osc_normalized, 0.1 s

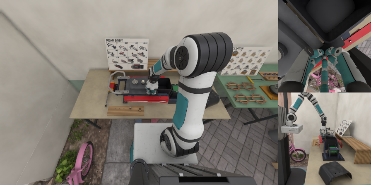R 482 79 196, 0 0 -100, -100 8 0, 20, tips 0 -18 146, 18 -6 147, 11 15 147, -11 15 147, -17 -5 147. Base. Head 0 57. Camera 12 187 906, 54 0 -84, 0 -100 0

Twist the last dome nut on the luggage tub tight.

[0.000, 0.000, 0.000, 0.000, 0.000, 0.000, 0.86, 0.000, 0.008, 0.000, -0.009, 0.003, 0.000, -0.004, -0.007, 0.003, 0.000, 0.000, 0.000, 0.009, 0.003, 0.000, 0.000, 0.000, 0.000, 0.000, 0.000]
